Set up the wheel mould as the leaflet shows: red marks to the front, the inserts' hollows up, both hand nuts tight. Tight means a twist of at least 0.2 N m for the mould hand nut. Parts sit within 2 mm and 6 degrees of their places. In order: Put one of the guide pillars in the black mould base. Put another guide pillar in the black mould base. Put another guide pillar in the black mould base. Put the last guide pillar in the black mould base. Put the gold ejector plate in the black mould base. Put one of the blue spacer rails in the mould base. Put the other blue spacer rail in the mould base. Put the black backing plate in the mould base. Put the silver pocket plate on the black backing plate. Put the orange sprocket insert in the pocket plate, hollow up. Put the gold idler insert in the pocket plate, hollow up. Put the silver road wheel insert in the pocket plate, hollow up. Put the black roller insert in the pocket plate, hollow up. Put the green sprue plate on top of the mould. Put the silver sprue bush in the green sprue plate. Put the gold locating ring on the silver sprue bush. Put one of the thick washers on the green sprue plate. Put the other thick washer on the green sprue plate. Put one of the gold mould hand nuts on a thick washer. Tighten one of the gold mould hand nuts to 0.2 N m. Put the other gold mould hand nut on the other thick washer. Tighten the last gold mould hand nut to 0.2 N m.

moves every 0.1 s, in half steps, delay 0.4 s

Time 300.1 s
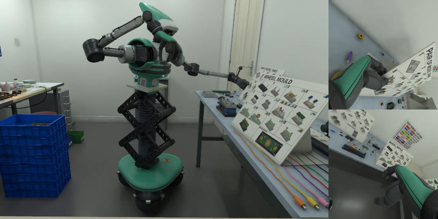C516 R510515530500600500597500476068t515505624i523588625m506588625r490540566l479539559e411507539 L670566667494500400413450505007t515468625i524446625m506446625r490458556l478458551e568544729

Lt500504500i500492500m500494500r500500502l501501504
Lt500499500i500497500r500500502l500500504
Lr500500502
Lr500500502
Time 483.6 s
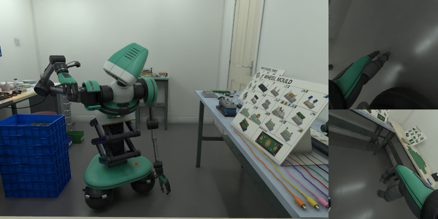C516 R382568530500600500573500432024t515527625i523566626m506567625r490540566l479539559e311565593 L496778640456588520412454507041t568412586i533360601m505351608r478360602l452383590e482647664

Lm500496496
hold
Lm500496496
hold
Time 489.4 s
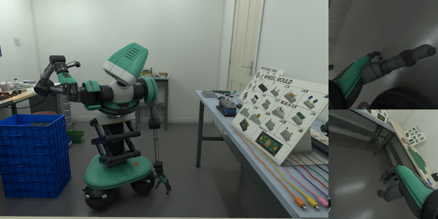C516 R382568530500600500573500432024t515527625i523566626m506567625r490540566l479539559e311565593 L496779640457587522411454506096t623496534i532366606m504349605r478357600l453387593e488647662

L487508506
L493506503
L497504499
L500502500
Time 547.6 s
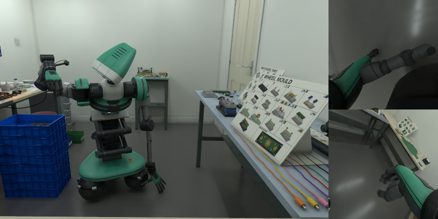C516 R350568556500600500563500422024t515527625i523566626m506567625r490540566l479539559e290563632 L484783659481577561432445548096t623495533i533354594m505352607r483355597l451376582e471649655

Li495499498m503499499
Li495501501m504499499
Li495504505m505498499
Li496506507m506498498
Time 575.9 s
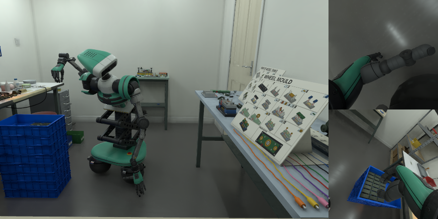C516 R293568686500600500482500402024t515527625i523566626m506567625r490540566l479539559e310564781 L455778650520580556483447583096t623495534i533365606m504373620r482355597l460378585e462646661

L500512500
L500512500
L502510499
L500508500
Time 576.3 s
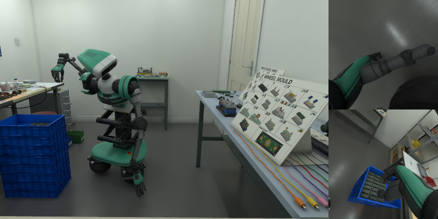C516 R293568686500600500482500402024t515527625i523566626m506567625r490540566l479539559e310564781 L455780650520580556483447583096t623495534i533365606m504373620r482355597l460378585e458647661

L498506501
hold
L500502500
hold
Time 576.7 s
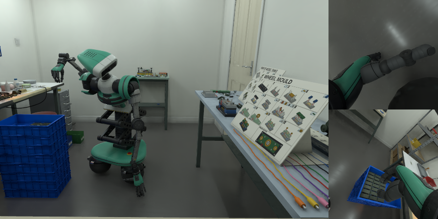C516 R293568686500600500482500402024t515527625i523566626m506567625r490540566l479539559e310564781 L455783650520580556484446583096t623495534i533365606m504373620r482355597l460378585e451648659

L500500500
Lm500499500
Lm501499500
Lm501498500
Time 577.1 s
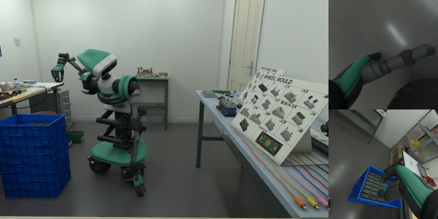C516 R293568686500600500482500402024t515527625i523566626m506567625r490540566l479539559e310564781 L455784649520581556484447583096t623495534i533365606m504374621r482355597l460378585e448648658

hold
Lm501497499
hold
Lm501496498
Lm501495497
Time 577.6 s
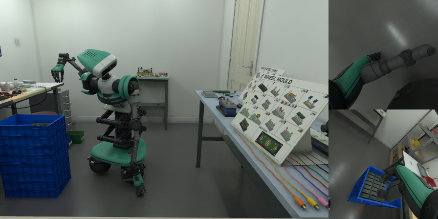C516 R293568686500600500482500402024t515527625i523566626m506567625r490540566l479539559e310564781 L455784649520581555483447583096t623495534i533365606m504374621r482355597l460378585e448648658

Lm501495496
Lm501494496
L498500501m501494496
Lm500496498
Lm500498499
Lm500500501
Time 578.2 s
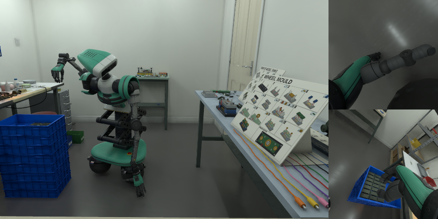C516 R293568686500600500482500402024t515527625i523566626m506567625r490540566l479539559e310564781 L455784650520581555483447583096t623495534i533365606m504373620r482355597l460378585e448648658

Lm500502503
Li492500500m501505504
Lm501505504
L501500504m502504503
Li497495496m503504502
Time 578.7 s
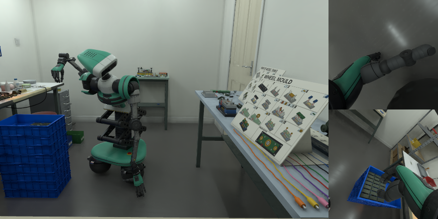C516 R293568686500600500482500402024t515527625i523566626m506567625r490540566l479539559e310564781 L455784649520581555483447583096t623495534i533365606m503372620r482355597l460378585e448648658

Li497495495m504502499
Li496495495m505498497
Li496495495m505495495
Li497495495m503493494
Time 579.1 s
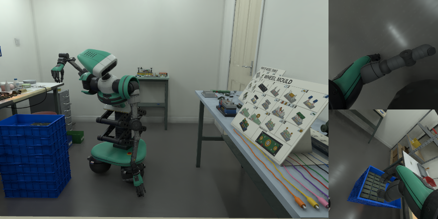C516 R293568686500600500482500402024t515527625i523566626m506567625r490540566l479539559e310564781 L455784649520581555484448584096t623495534i526367608m503374622r482355597l460378585e448648658

Li498495495m502492495
Li500498498m500492497
Lm498499501
Lm496504504
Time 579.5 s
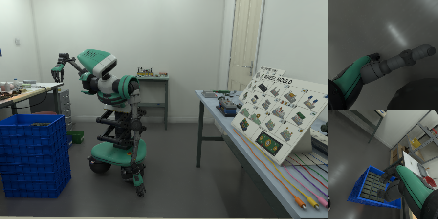C516 R293568686500600500482500402024t515527625i523566626m506567625r490540566l479539559e310564781 L455784650520581555483447583096t623495534i524360601m506374619r482355597l460378585e448649659

Lm496506505
Lm495506505
L503496505m497507504
L505490507
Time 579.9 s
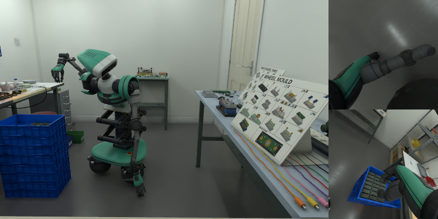C516 R293568686500600499482499402024t515527625i523566626m506567625r490540566l479539559e310564781 L455784650520581555484447583096t623495534i524358599m505372619r482355597l460378585e448648658

L502484499m502499499
L500478500m503495497
L500476500
L500476500m502497498
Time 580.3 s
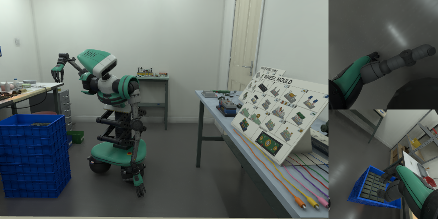C516 R293568686500600500482500402024t515527625i523566626m506567625r490540566l479539559e310564781 L455783650520581555484447583096t623495534i524358599m501379624r482355597l460378585e453648660

L500482500
L501488502
L501494502
hold
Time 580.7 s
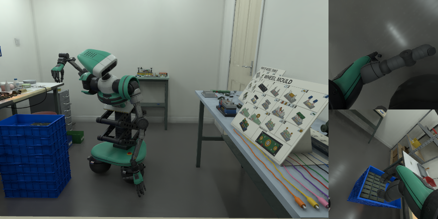C516 R293568686500600500482500402024t515527625i523566626m506567625r490540566l479539559e310564781 L455778650520581556484447583096t623495534i524358599m504374621r482355597l460378585e463646662

hold
hold
hold
hold
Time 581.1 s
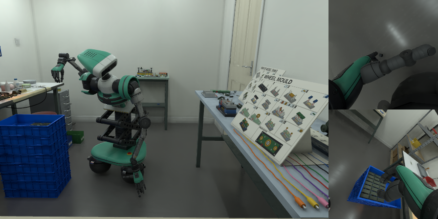C516 R293568686500600500482500402024t515527625i523566626m506567625r490540566l479539559e310564781 L455776650520580556484447583096t623495534i524358599m504373621r482355597l460378585e466645663

hold
L499502498502500499500
L496504498503500498500
L495506496505498497500
L494508495505498497500
L495506493505498497500
L496504498
L498502497500500497500
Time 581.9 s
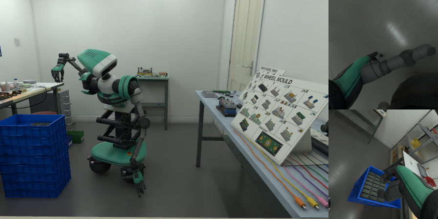C516 R293568686500600500482500402024t515527625i523566626m506567625r490540566l479539559e310564781 L455777649521579557483445582096t623495534i524358599m504373621r482355597l460378585e463646661

hold
hold
hold
hold
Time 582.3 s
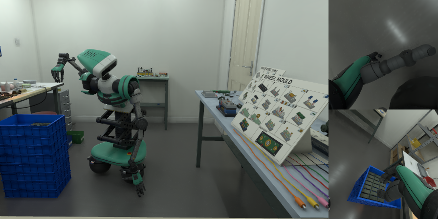C516 R293568686500600500482500402024t515527625i523566626m506567625r490540566l479539559e310564781 L454778649522577560480444580096t623495534i524358599m504373621r482355597l460378585e459647660

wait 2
L500502503
L498506504
L497508502
L500510500
L500510500
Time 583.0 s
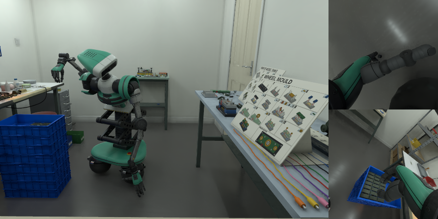C516 R293568686500600500482500402024t515527625i523566626m506567625r490540566l479539559e310564781 L454778648523577559480444580096t623495534i524358599m504373621r482355597l460378585e458647660

L500510500
L499510498
L500508500
L500506500
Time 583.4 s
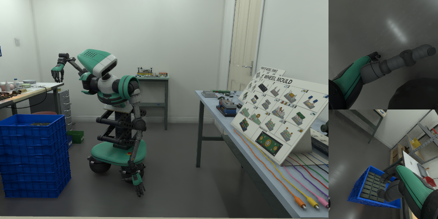C516 R293568686500600500482500402024t515527625i523566626m506567625r490540566l479539559e310564781 L453780649522577560480444580096t623496534i524358599m504373621r482355597l460378585e453648659

hold
hold
hold
hold
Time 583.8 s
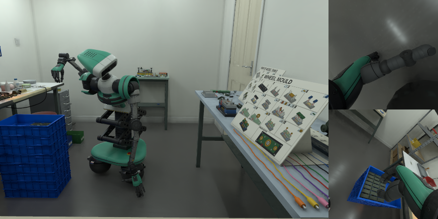C516 R293568686500600500482500402024t515527625i523566626m506567625r490540566l479539559e310564781 L454782649522577560480444580096t623496534i524358599m504373621r482355597l460378585e446648657

hold
hold
hold
hold
L500500500
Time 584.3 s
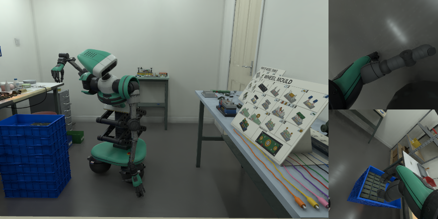C516 R293568686500600500482500402024t515527625i523566626m506567625r490540566l479539559e310564781 L453783649523577559480444580096t623496534i524358599m504373621r482355597l460378585e445648656

hold
hold
L500500500
hold
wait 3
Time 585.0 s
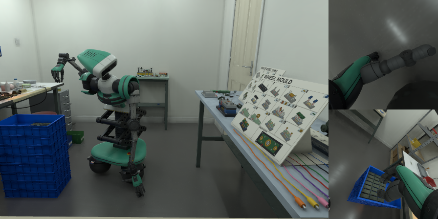C516 R293568686500600500482500402024t515527625i523566626m506567625r490540566l479539559e310564781 L453783649523577559480444580096t623496534i524358599m504373621r482355597l460378585e444648656

Li500508508
Li501509509
Li501509508
L500500500i500509507m500499499
Li499510508m501498498
Li498510508m502496497
